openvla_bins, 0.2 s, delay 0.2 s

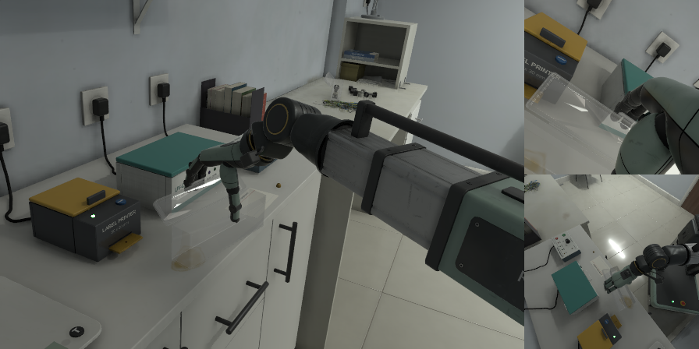R -94 45 810, -24 84 49, -77 -47 44, 96, tips 15 -14 122, 21 98 125, 4 96 125, -12 98 122. Camera 449, 9 -91 -39

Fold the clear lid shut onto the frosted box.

135 129 123 146 120 151 219 128 139 132 128 121 129 128 127 128 128 127 128
